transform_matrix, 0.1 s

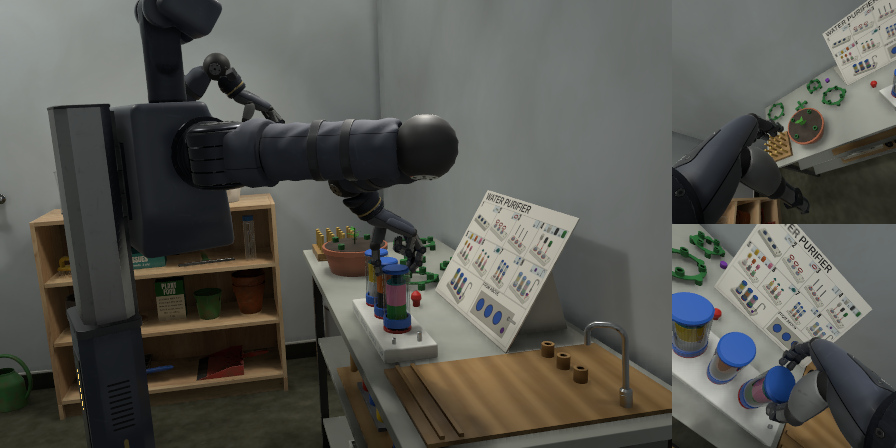R 435 -188 167, -1 0 -100, 97 -22 -1, 58, tips 14 10 124, 24 83 125, 6 83 125, -10 43 56, -22 42 51. L 403 379 427, 0 0 -100, -98 18 0, 96, tips 15 12 123, 21 -106 124, 4 -106 125, -13 -107 122, -28 -104 102. Base. Camera -261 -1140 502, 50 85 -20, 86 -51 -5
right matrix: 0.223 0.975 -0.008 0.435 0.975 -0.223 0.001 -0.188 -0.001 -0.008 -1.000 0.167; gripper: 0.058; thumb: 0.014 0.010 0.124; index: 0.024 0.083 0.125; middle: 0.006 0.083 0.125; ring: -0.010 0.043 0.056; little: -0.022 0.042 0.051
left matrix: -0.178 -0.984 0.000 0.403 -0.984 0.178 0.002 0.379 -0.002 0.000 -1.000 0.427; gripper: 0.096; thumb: 0.015 0.012 0.123; index: 0.021 -0.106 0.124; middle: 0.004 -0.106 0.125; ring: -0.013 -0.107 0.122; little: -0.028 -0.104 0.102
base: 0.000 0.000 0.000

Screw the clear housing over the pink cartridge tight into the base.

right matrix: -0.244 0.970 -0.008 0.434 0.970 0.244 -0.003 -0.189 -0.001 -0.008 -1.000 0.167; gripper: 0.059; thumb: 0.015 0.011 0.124; middle: 0.006 0.084 0.125; ring: -0.010 0.043 0.060; little: -0.021 0.039 0.054
left matrix: -0.178 -0.984 0.001 0.403 -0.984 0.178 0.003 0.378 -0.003 0.000 -1.000 0.427
